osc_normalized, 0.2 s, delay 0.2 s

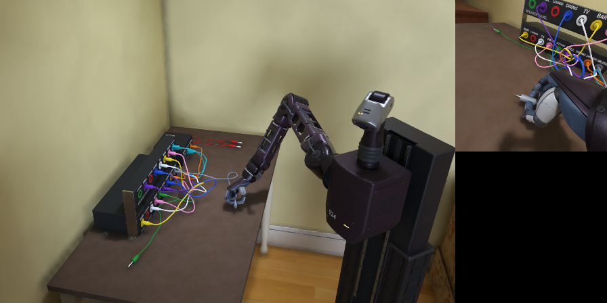R 213 -482 29, 21 36 -91, 86 -51 0, 1, tips 14 28 90, 15 47 91, 5 37 55, -8 33 50, -18 33 45. Base. Camera 889 763 1054, -40 -78 -48, -89 45 1

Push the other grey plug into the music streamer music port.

[0.000, 0.000, 0.000, 0.000, 0.000, 0.000, 1.00, 0.000, 0.000, 0.000, 0.005, -0.007, -0.002, 0.000, 0.006, -0.007, 0.000, 0.000, 0.000, 0.000, 0.000, 0.000, 0.000, 0.000, 0.000]
